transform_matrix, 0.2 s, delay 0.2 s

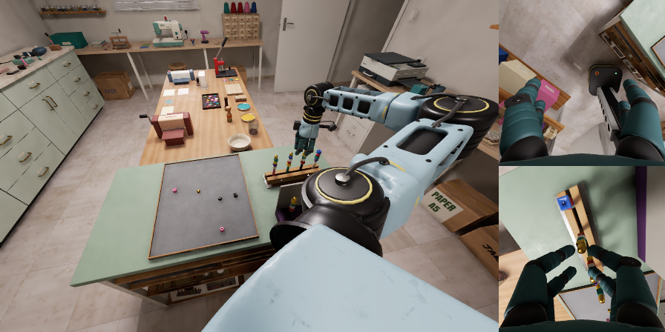R 242 -621 158, 3 2 -100, -50 87 0, 18, tips 19 -17 131, 19 17 131, -19 17 131, -19 -16 131. L 402 318 359, 0 0 -100, 0 -100 0, 112, tips 19 66 131, 19 -66 131, -19 -66 131, -19 66 131. Base. Head -54 46. Camera 99 -67 619, 40 -57 -72, -81 -58 0
right matrix: -0.867 -0.498 0.026 0.242 -0.497 0.867 0.018 -0.621 -0.032 0.003 -0.999 0.158; gripper: 0.018; thumb: 0.019 -0.017 0.131; index: 0.019 0.017 0.131; middle: -0.019 0.017 0.131; ring: -0.019 -0.016 0.131
left matrix: 1.000 0.000 -0.002 0.402 0.000 -1.000 0.001 0.318 -0.002 -0.001 -1.000 0.359; gripper: 0.112; thumb: 0.019 0.066 0.131; index: 0.019 -0.066 0.131; middle: -0.019 -0.066 0.131; ring: -0.019 0.066 0.131
base: 0.000 0.000 0.000
head: -0.950 0.801

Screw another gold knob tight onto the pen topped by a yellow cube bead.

right matrix: -0.013 -1.000 -0.002 0.227 -0.999 0.013 0.032 -0.612 -0.032 0.003 -0.999 0.159; ring: -0.019 -0.017 0.131
left matrix: 1.000 0.000 -0.002 0.402 0.000 -1.000 0.000 0.318 -0.002 0.000 -1.000 0.359
